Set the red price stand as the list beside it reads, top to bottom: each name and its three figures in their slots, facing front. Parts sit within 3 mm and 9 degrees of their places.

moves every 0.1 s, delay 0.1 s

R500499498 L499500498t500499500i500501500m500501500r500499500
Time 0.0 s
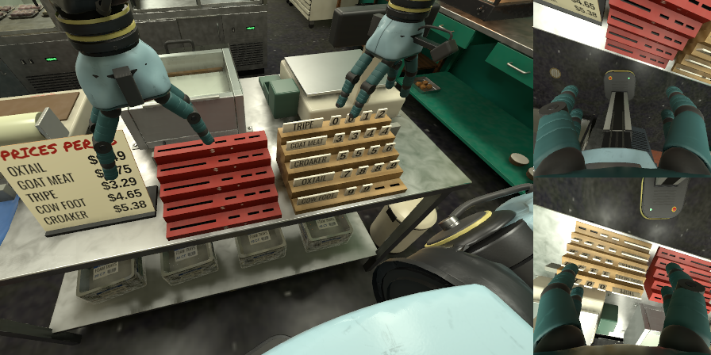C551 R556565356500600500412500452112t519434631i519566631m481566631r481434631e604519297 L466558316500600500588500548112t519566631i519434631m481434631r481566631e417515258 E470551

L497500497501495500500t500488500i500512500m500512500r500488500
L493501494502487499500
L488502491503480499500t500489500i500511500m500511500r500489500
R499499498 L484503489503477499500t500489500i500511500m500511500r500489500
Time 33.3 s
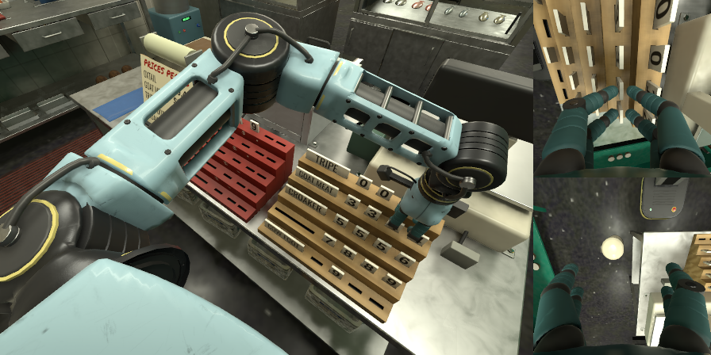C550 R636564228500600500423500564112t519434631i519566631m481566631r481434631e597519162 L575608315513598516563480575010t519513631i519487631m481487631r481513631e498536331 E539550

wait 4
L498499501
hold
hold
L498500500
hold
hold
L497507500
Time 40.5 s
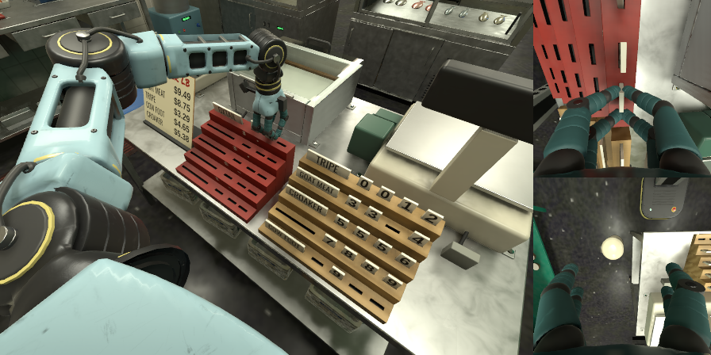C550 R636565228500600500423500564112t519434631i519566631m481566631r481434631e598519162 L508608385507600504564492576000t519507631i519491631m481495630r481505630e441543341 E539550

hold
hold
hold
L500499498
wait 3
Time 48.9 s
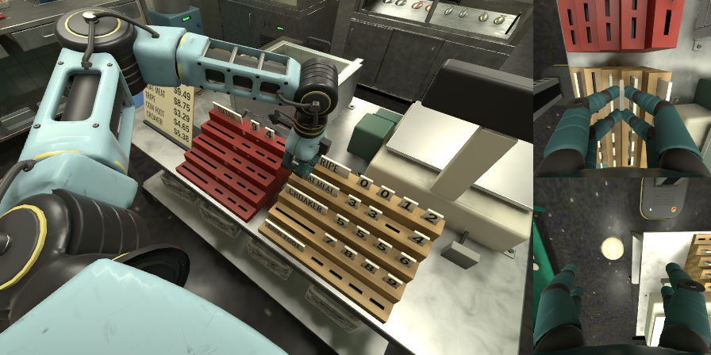C550 R636564228500600500423500564112t519434631i519566631m481566631r481434631e598519162 L523602353501599516564487576000t519508630i519491631m481494630r481505631e446537341 E539550

L481492562501499504500
L484502555
L490510541501500503500
L495514526
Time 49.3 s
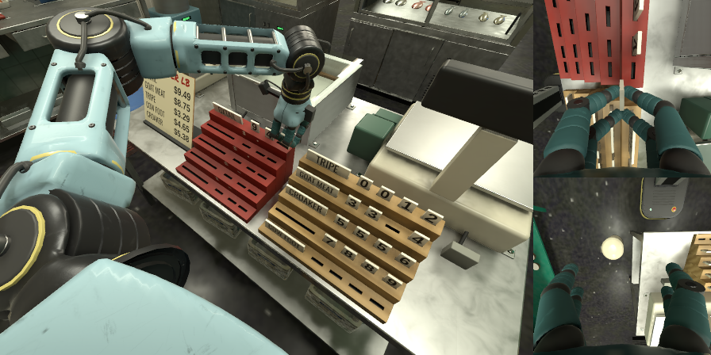C550 R636565228500600500423500564112t519434631i519566631m481566631r481434631e598519162 L518600370498599516564489576000t519508630i519491631m481494630r481505631e446537341 E539550

L498511513
hold
hold
hold
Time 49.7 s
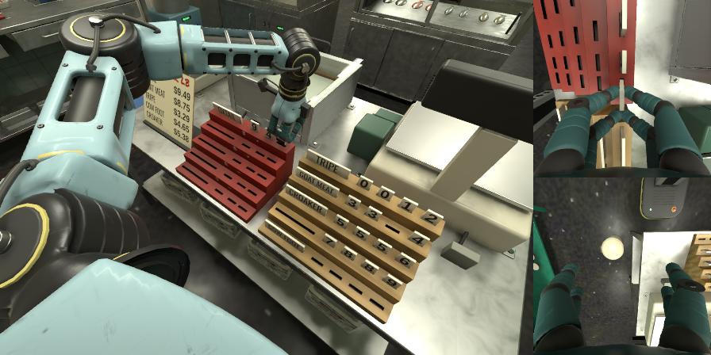C550 R636565228500600500423500564112t519434631i519566631m481566631r481434631e598519161 L517603377496599516564490576000t519508630i519491631m481494630r481505631e448539341 E539550

hold
L499500500
hold
L499502501500499501500
L499504501
L500506500i500521489
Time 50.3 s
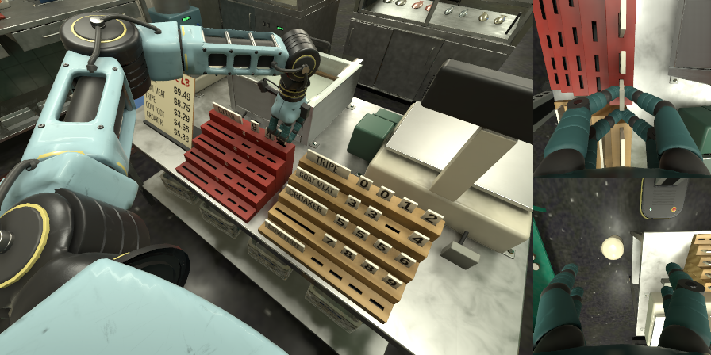C550 R636565228500600500423500564112t519434631i519566631m481566631r481434631e598519162 L517604377495599517564490576000t519508630i519491631m481494630r481505631e448539342 E539550

L500506499499500500500
L499506499497500498500
L498505500495500495500
L497505502494501492500
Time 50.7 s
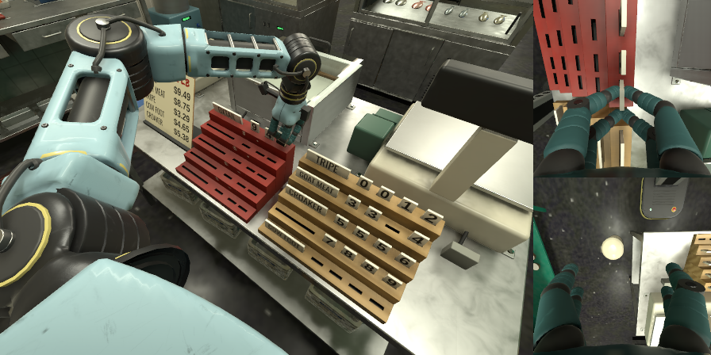C550 R636565228500600500423500564112t519434631i519566631m481566631r481434631e598519162 L517606377496599515564491577000t519508630i519491631m481494630r481505631e448540342 E539550

L496506502493501491500
L496505502495501493500
L497503501497500495500
hold
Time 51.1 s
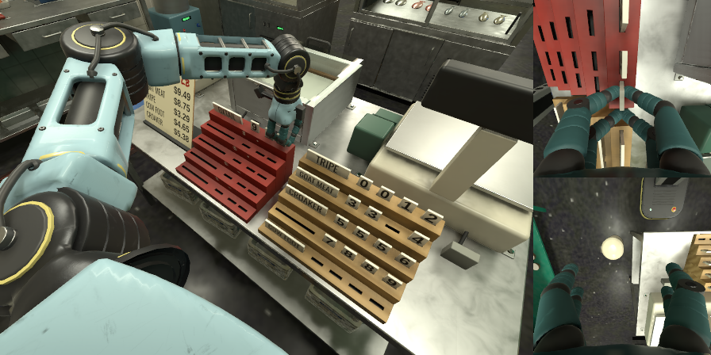C550 R636565228500600500423500564112t519434631i519566631m481566631r481434631e598519162 L517608378504600508564491577000t519508630i519491631m481494630r481505631e445542342 E539550

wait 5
L500500499
hold
hold
Lt500489495i500520490m500516491r500483491
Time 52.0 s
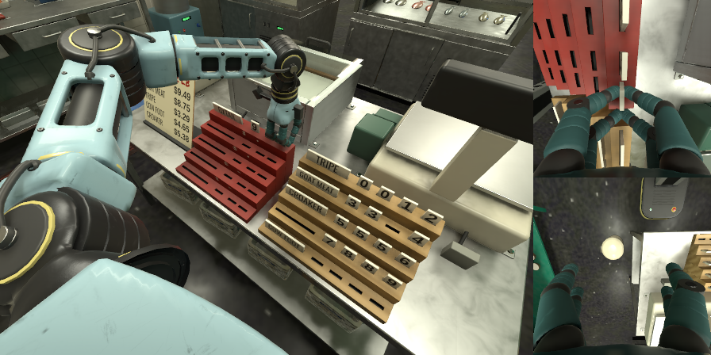C550 R636565228500600500423500564112t519434631i519566631m481566631r481434631e598519162 L517608378505600507563491577000t519508630i519491631m481494630r481505631e445542342 E539550

Lt500495498i500510496m500508496r500492496
L499499498501500499500t500501500i500499500m500499500r500501500
L499498498503500497500t500502500i500498500m500498500r500503500
L498495498505500496500t500504500i500496500m500496500r500504500
L498489498505500496500t500507500i500493500m500493500r500508500
L498484496t500507500m500493500r500508500
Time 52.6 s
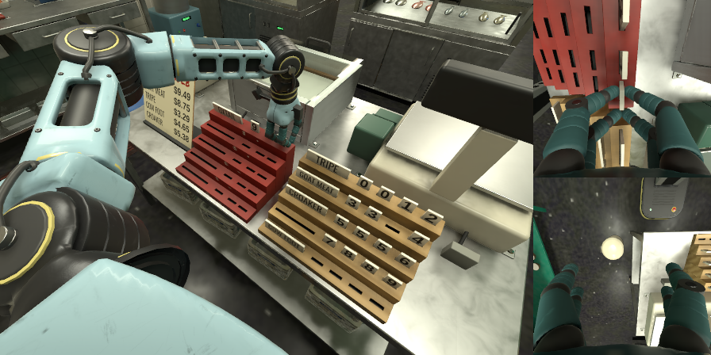C550 R636565228500600500423500564112t519434631i519566631m481566631r481434631e598519162 L517607378508599511563487577007t519511631i519488631m481491630r481508631e442542341 E539550

L502480487t500504500i500496499
L506480477501500499500t500500501i500502499m500500501r500499500
L516485463t500495499i500508498m500507498r500492498
L525493453501501499500t500497500i500503500m500501500r500498500e509491501
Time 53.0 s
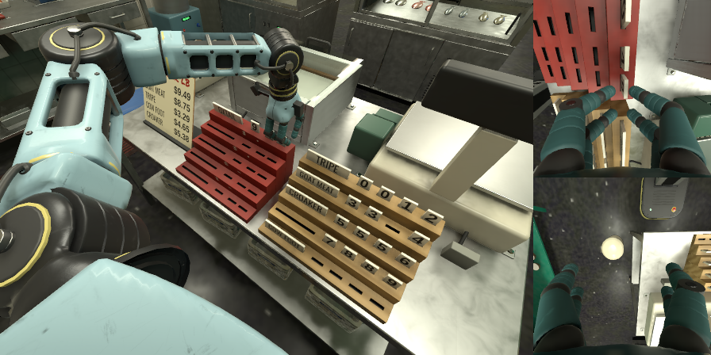C550 R636565228500600500423500564112t519434631i519566631m481566631r481434631e598519162 L518601374510599513563483576015t519516631i519485631m481486631r481514631e440540340 E539550

L532501446501501499500t500496498i500505498m500506498r500494498
L535507445501501499500t500500501i500499501m500497501r500503501
L535513449501500498500m500498501
L531518458501500498500t500501501
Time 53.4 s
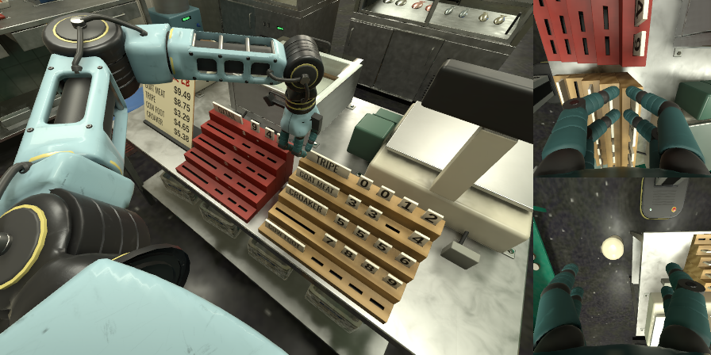C550 R636565228500600500423500564112t519434631i519566631m481566631r481434631e598519162 L528601357511598515563481575008t519512631i519489630m481490630r481510630e447538341 E539550

L523519471
L515517483
L507512492
hold
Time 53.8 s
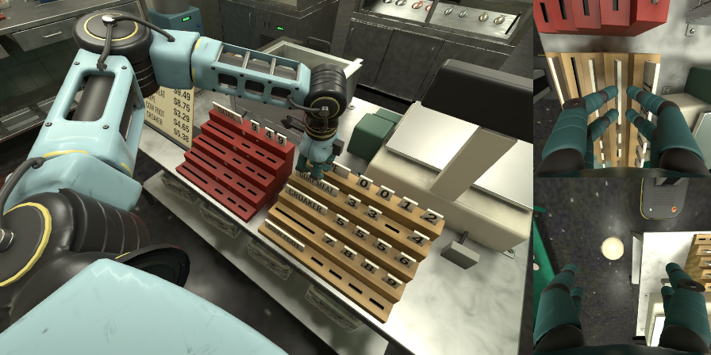C550 R636565228500600500423500564112t519434631i519566631m481566631r481434631e598519162 L535607348512598516563480575010t519513631i519487631m481488631r481513631e453539343 E539550

hold
hold
hold
L497507501
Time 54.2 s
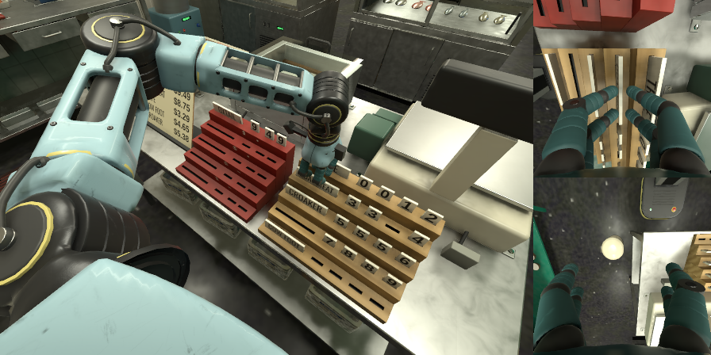C550 R636565228500600500423500564112t519434631i519566631m481566631r481434631e598519162 L536608348512598516563480575010t519513631i519487631m481488631r481513631e454539343 E539550

L496515501501500499500
L496521501
L497522500e503505501
L498516500
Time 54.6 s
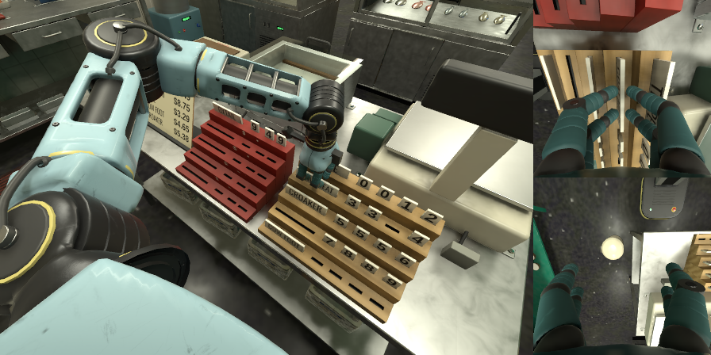C550 R636565228500600500423500564112t519434631i519566631m481566631r481434631e598519162 L535613348513598516563479575010t519513631i519487631m481488631r481513631e453540343 E539550

hold
hold
Lt500495500i500505500m500505500r500495500
hold
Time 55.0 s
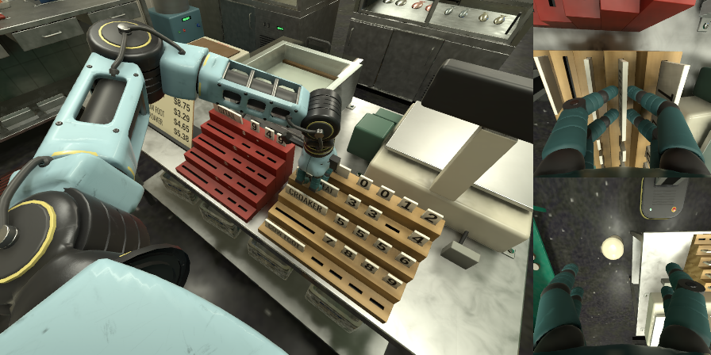C550 R636564228500600500423500564112t519434631i519566631m481566631r481434631e598519162 L535616348513598517563479575008t519512631i519488631m481488631r481512631e454541343 E539550

hold
Lt500499500i500501500m500501500r500499500
Lt500495497i500508496m500508496r500492496
Lt500490495i500515492m500515492r500485492
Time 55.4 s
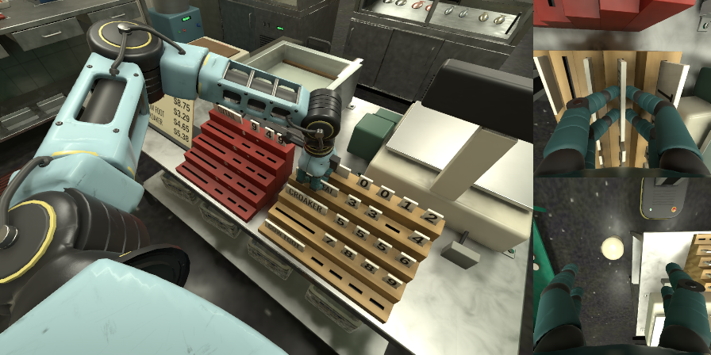C550 R636564228500600500423500564112t519434631i519566631m481566631r481434631e598519162 L535616348513598516563479575004t519510631i519490632m481490632r481510632e454541343 E539550

Lt500487494i500520490m500520490r500481490
Lt500488495i500518491
Lm500518491
Lt500489495i500518491
L499497499
L498487498
L495475498
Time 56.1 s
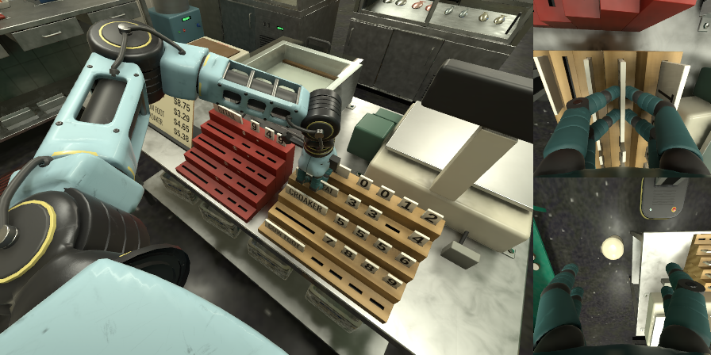C550 R636564228500600500423500564112t519434631i519566631m481566631r481434631e598519162 L535616348513598516563479575001t519508630i519491631m481491631r481508630e454541343 E539550

L486471502
L474473509499500501500
L460481521
L450487532499500502500
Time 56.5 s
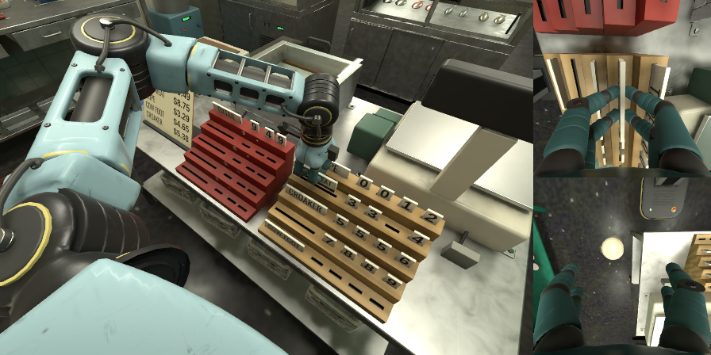C550 R636565228500600500423500564112t519434631i519566631m481566631r481434631e598519162 L532608349513598517563479575000t519508630i519491631m481491631r481508630e449539342 E539550

L444493541499500502500
L442496545499500503500e459509486
L442498547499500503500e462510485
L441499547499500503500e467509485
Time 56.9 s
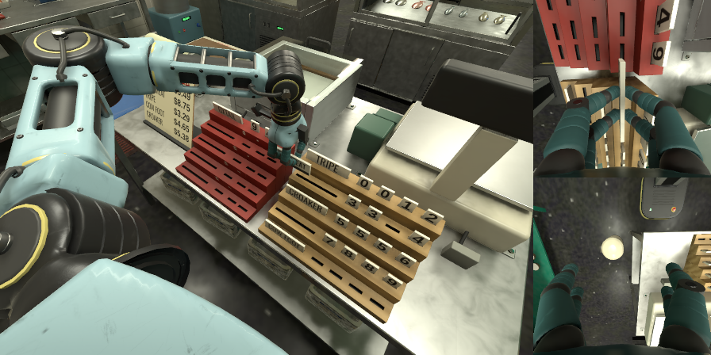C550 R636564228500600500423500564112t519434631i519566631m481566631r481434631e598519162 L516605361512598515563481575000t519508630i519491631m481491631r481508630e435542338 E539550

L441500547499500503500
L441499547
L441500547500500503500
L441500547500500503500
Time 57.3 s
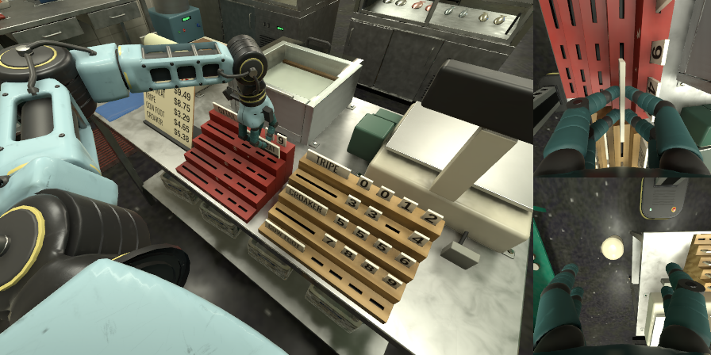C550 R636565228500600500423500564112t519434631i519566631m481566631r481434631e598519162 L496605378509599513564484575000t519508630i519491631m481491631r481508630e423546333 E539550

L441501548500499503500
L442502547499499503500
L447505545
L454509540500500502500
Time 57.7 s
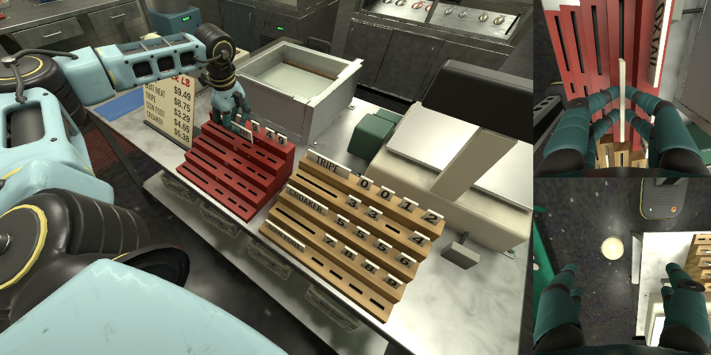C550 R636565228500600500423500564112t519434631i519566631m481566631r481434631e598519162 L480605392507599512564486576000t519508630i519491631m481491631r481508630e421547332 E539550

L467512531501500502500
L480513521501500502500
L490510511
L496506505
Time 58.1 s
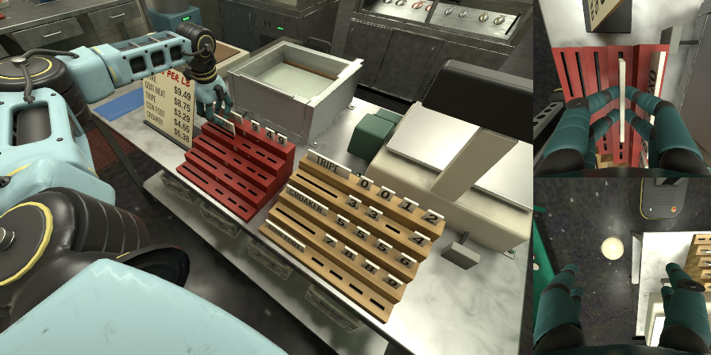C550 R636565228500600500423500564112t519434631i519566631m481566631r481434631e598519161 L468609403505599512564488576000t519508630i519491631m481491631r481508630e424548333 E539550

hold
hold
hold
hold
L500501499
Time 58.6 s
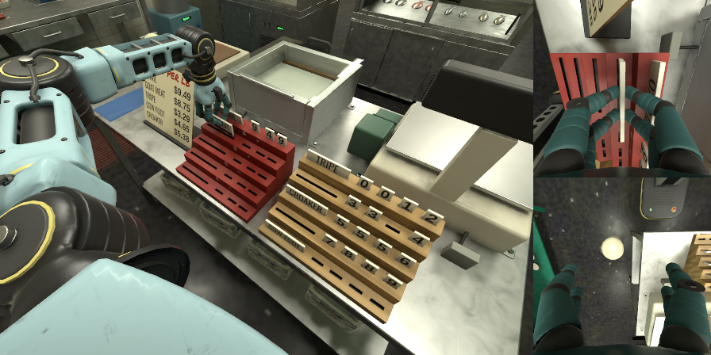C550 R636565228500600500423500564112t519434631i519566631m481566631r481434631e598519162 L468610404504599512564488576000t519508630i519491631m481491631r481508630e424548333 E539550

L499504498
L499506498
L499507498501500500500
L500506498
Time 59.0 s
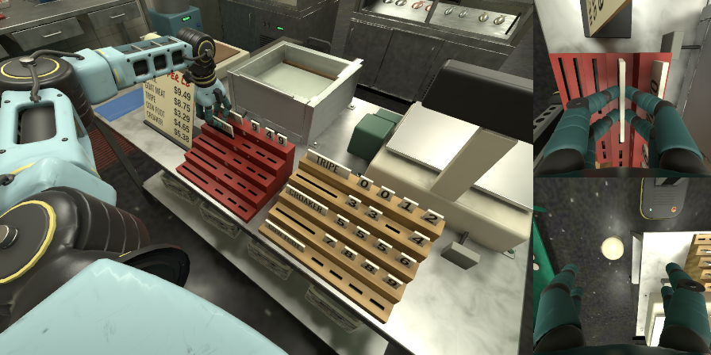C550 R636565228500600500423500564112t519434631i519566631m481566631r481434631e598519162 L468612404504599512564488576000t519508630i519491631m481491631r481508630e424548333 E539550

L501506497
L501506498499500499500
L500506498499500498500
L499507499499501497500
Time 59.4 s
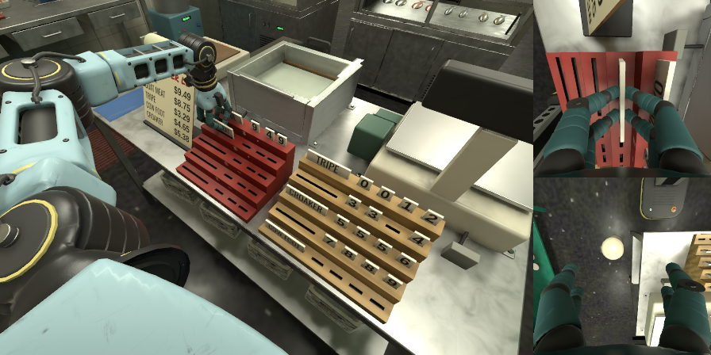C550 R636565228500600500423500564112t519434631i519566631m481566631r481434631e598519162 L468614404505599512564487576000t519508630i519491631m481491631r481508630e424549333 E539550

L498507499499501496500
L498506499
L499503499500500497500
hold
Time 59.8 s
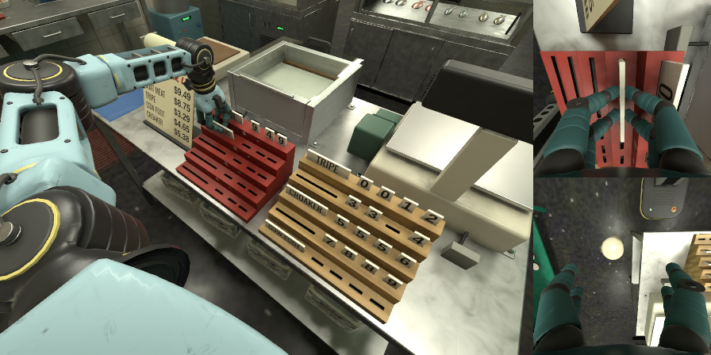C550 R636565228500600500423500564112t519434631i519566631m481566631r481434631e598519162 L468616404509599511564486576000t519508630i519491631m481491631r481508630e423550333 E539550

hold
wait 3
Lt500494497i500510495m500511495r500490495
L499499499501500499500t500499500i500501500m500501500r500499500
L499498499503500498500t500502500i500498500m500498500r500502500
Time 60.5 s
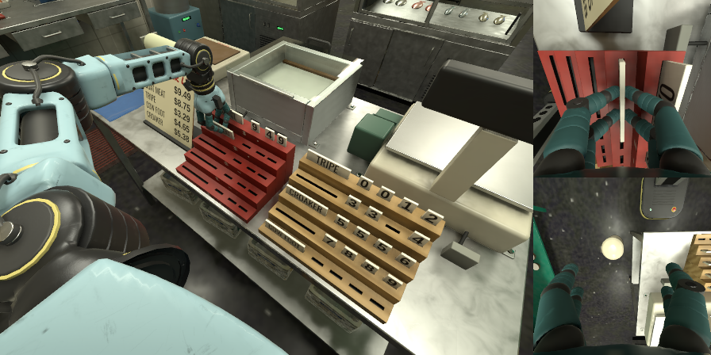C550 R636565228500600500423500564112t519434631i519566631m481566631r481434631e598519162 L468616404509599511564485576001t519508630i519491631m481491631r481508630e423550333 E539550

L499496498505500496500t500504500i500496500m500496500r500504500
L499490498505500496500t500506500i500495500m500494500r500506500
L499484496t500506500i500494500r500506500
L504479487i500497500r500504500
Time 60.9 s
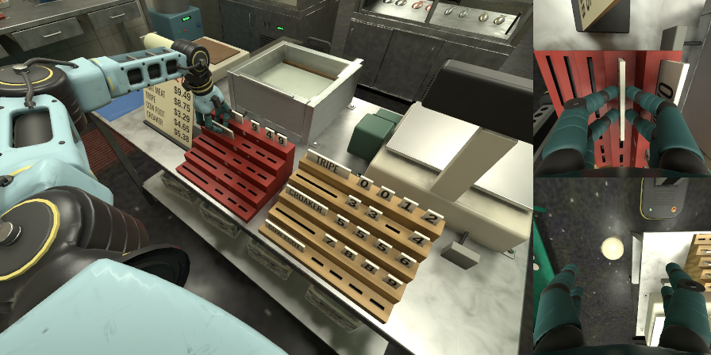C550 R636565228500600500423500564112t519434631i519566631m481566631r481434631e598519162 L468615404512598515563480575008t519512631i519487631m481488631r481512631e420550331 E539550

L510479477
L522484464
L532490454t500499500m500501500
L541497448t500497499i500506498m500507498r500495498
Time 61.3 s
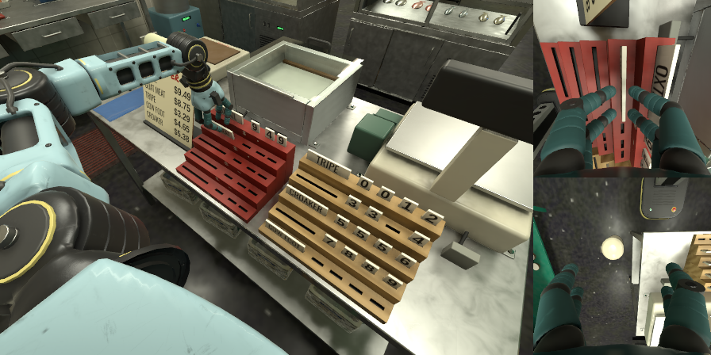C550 R636565228500600500423500564112t519434631i519566631m481566631r481434631e598519162 L470609398514598517563478575016t519516631i519484631m481484631r481516631e416551328 E539550

L545502445t500497500i500503500m500503500r500497500
L547505445499500500500t500497499i500506498m500506498r500494498
L548506445t500499501i500500501m500499501r500500501
Re500500500 L548507445t500497499i500505498m500506498r500495499e513493511
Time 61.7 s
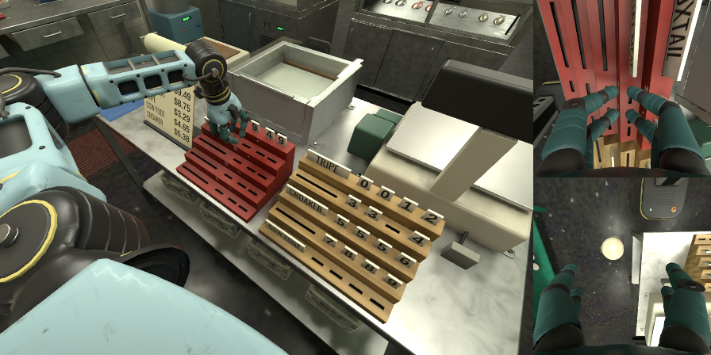C550 R636565228500600500423500564112t519434631i519566631m481566631r481434631e598519162 L485609380513598518563478575008t519513630i519489630m481489630r481512630e415551327 E539550

L548507444499500500500t500502501i500498501m500499501r500503501e518490514
L547506444t500501501m500498501r500501501
L547506445
L547506445r500501501
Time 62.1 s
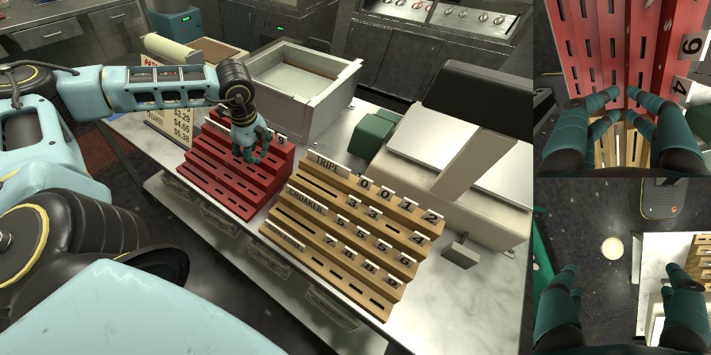C550 R636565228500600500423500564112t519434631i519566631m481566631r481434631e598519162 L499611365513598517563478575008t519513631i519489630m481490630r481512630e419549331 E539550

L547507445
L548507445
L548507444e554487522
L548507444e561486519
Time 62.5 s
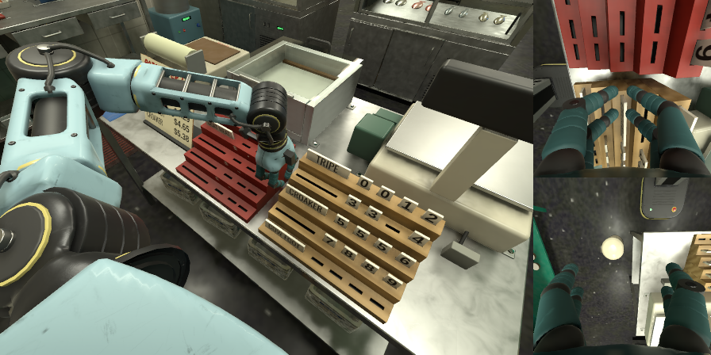C550 R636565228500600500423500564112t519434631i519566631m481566631r481434631e598519162 L515613346513598517563479575010t519513631i519487631m481487631r481513631e436544339 E539550

L548507444
L547507445499500500500
L547507445
L547508445
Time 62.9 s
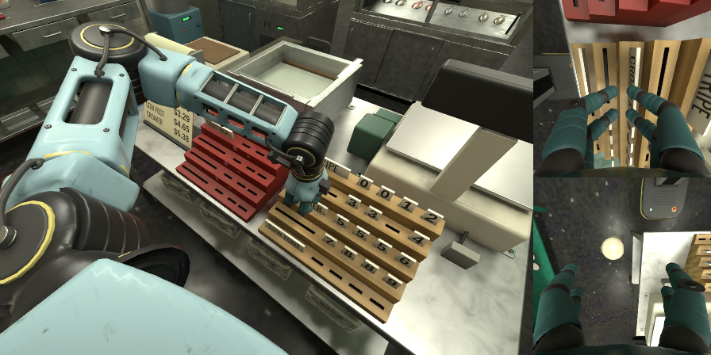C550 R636565228500600500423500564112t519434631i519566631m481566631r481434631e598519162 L530616328512598517563479575010t519513631i519487631m481487631r481513631e457541343 E539550

L548509446e573501495
L544513451e567505491
L539515458e560507487
L529517471
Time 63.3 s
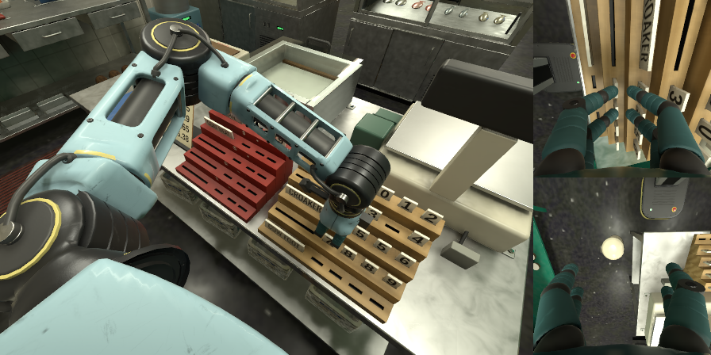C550 R636565228500600500423500564112t519434631i519566631m481566631r481434631e598519162 L543618314512598517563479575010t519513631i519487631m481487631r481513631e474541342 E539550

L519516482
L510512492
hold
hold
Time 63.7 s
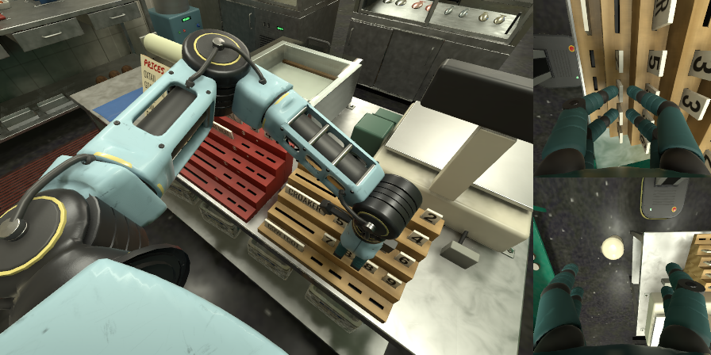C550 R636565228500600500423500564112t519434631i519566631m481566631r481434631e597519162 L551623306512598517563480575010t519513631i519487631m481487631r481513631e485544339 E539550

hold
hold
L499506500
L499512500500500499500
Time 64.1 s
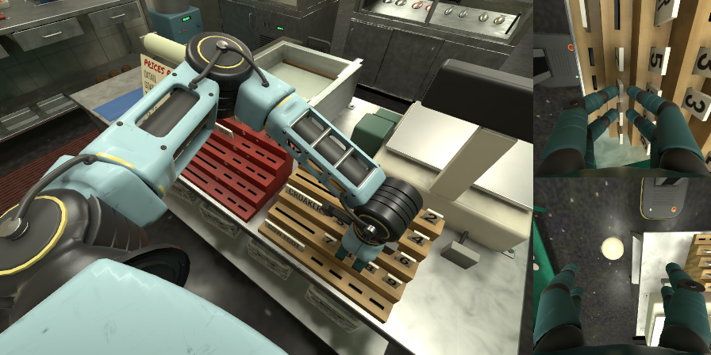C550 R636565228500600500423500564112t519434631i519566631m481566631r481434631e598519162 L552624306512598516563479575010t519513631i519487631m481487631r481513631e486544339 E539550

L499517500
L498517500
L498513499
hold
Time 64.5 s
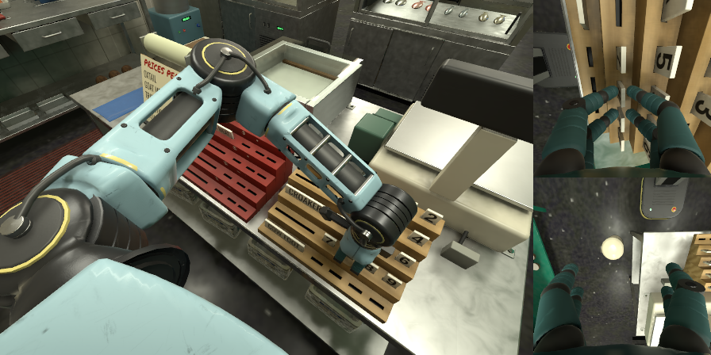C550 R636565228500600500423500564112t519434631i519566631m481566631r481434631e598519162 L552628306513598516563479575010t519513631i519487631m481487631r481513631e486547339 E539550

hold
Lt500494500i500504501m500506500r500495500
hold
Lt500494500i500505500r500495500
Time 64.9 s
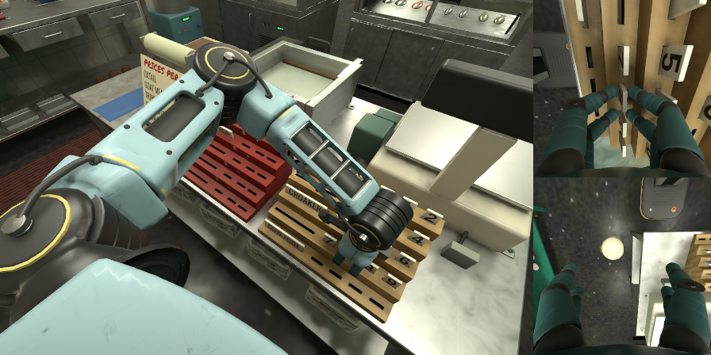C550 R636565228500600500423500564112t519434631i519566631m481566631r481434631e598519162 L552630306513598516563479575009t519513631i519487631m481488631r481512631e487548339 E539550

Lt500498500i500501500m500505500r500495500
Lt500496499i500505498m500504499r500497499
Lt500492496i500513494m500510495r500490495
Lt500487493i500520490m500516490r500484491
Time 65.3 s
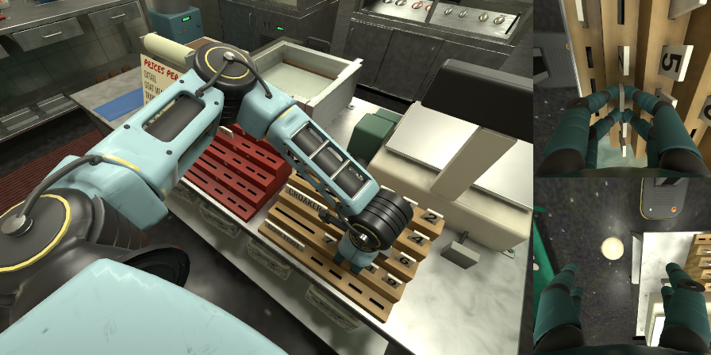C550 R636565228500600500423500564112t519434631i519566631m481566631r481434631e598519162 L552630306513598516563479575002t519508632i519490632m481494631r481507631e487548339 E539550

Lt500486493i500521489m500518489r500482490
Li500521489
Lm500517491
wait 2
L498498500
L497490499
L496479498
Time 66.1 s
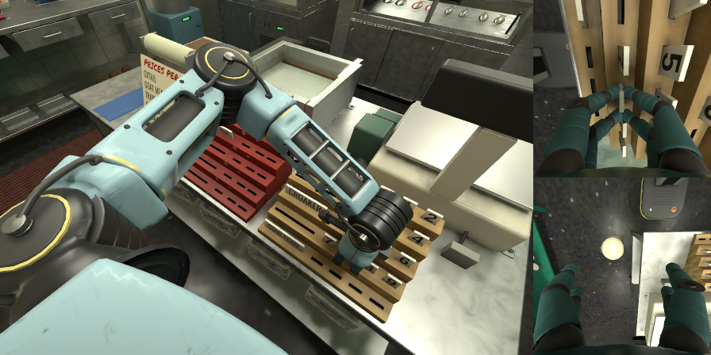C550 R636565228500600500423500564112t519434631i519566631m481566631r481434631e598519162 L551630306513598516563479575000t519507631i519491631m481495630r481506630e486547339 E539550

L493469497
L487463498500500501500
L477460508500500502500
L468460521500499503500
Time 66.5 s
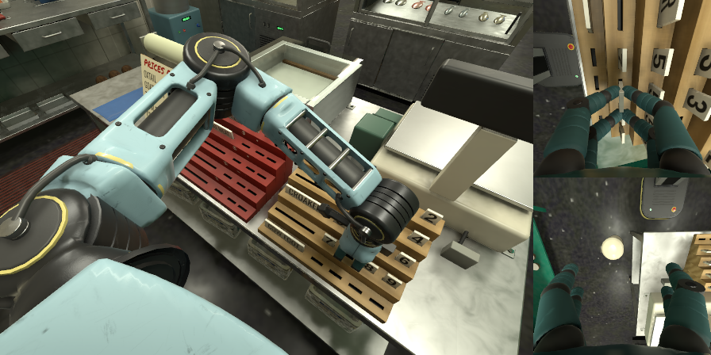C550 R636565228500600500423500564112t519434631i519566631m481566631r481434631e598519162 L549621305513598516563479575000t519507631i519491631m481495630r481506630e482542340 E539550

L460467535500499504500e448483509
L457476546500499504500e442488507
L455485552500500504500
L455491555500500504500
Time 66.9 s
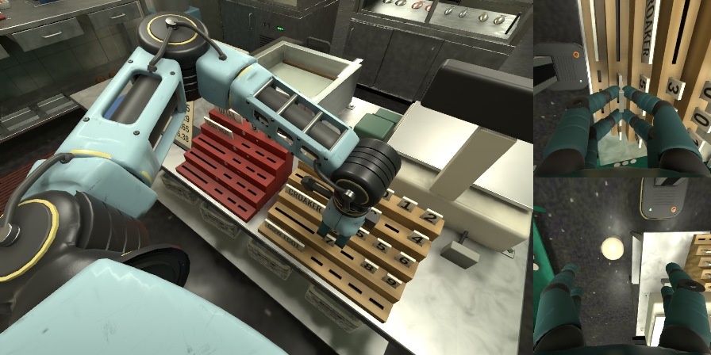C550 R636565228500600500423500564112t519434631i519566631m481566631r481434631e598519162 L539611315510598517563481576000t519507631i519491631m481495630r481506630e469538342 E539550

L455494557500500504500
L455496557500500504500
L455496558500499504500
L455496558501499504500
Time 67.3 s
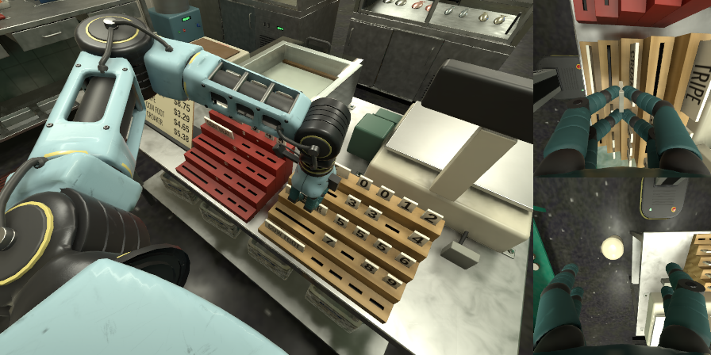C550 R636565228500600500423500564112t519434631i519566631m481566631r481434631e598519162 L526609332507598516563483576000t519507631i519491631m481495630r481506630e450540342 E539550

L455496558501499504500e460506488
L455496557501500505500
L456496558
L456496558501500504500
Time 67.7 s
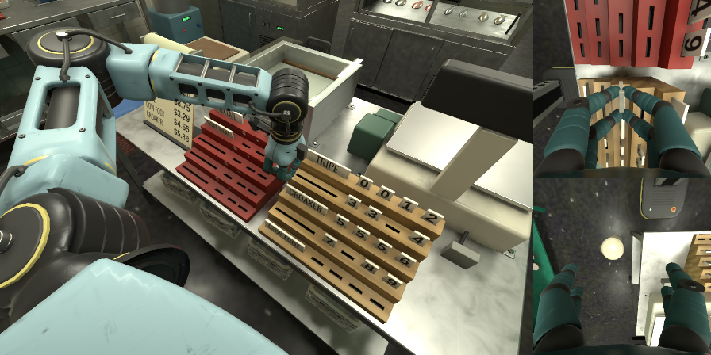C550 R636565228500600500423500564112t519434631i519566631m481566631r481434631e598519162 L513607351503599516563486576000t519507631i519491631m481495630r481506630e436542339 E539550

L456497558501499504500
L456499557501499504500
L460503554501499504500
L466507548
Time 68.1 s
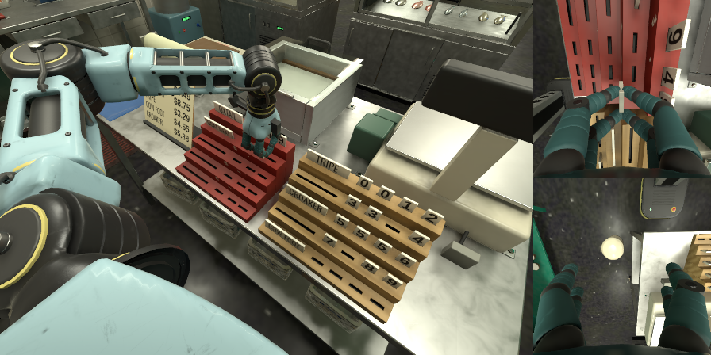C550 R636564228500600500423500564112t519434631i519566631m481566631r481434631e598519162 L500606369499599516564488576000t519507631i519491631m481495630r481506630e428545336 E539550

L476511536501500503500
L485512524
L493509513
hold
